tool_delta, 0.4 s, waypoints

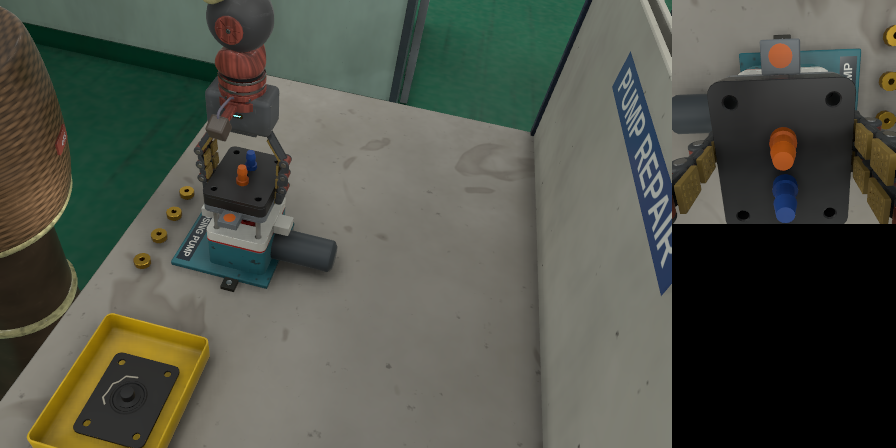R -87 586 653, 0 100 0, -97 0 23, 99. Camera 737, 7 71 70, 100 -10 0

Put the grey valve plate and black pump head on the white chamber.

R500501512500500500487
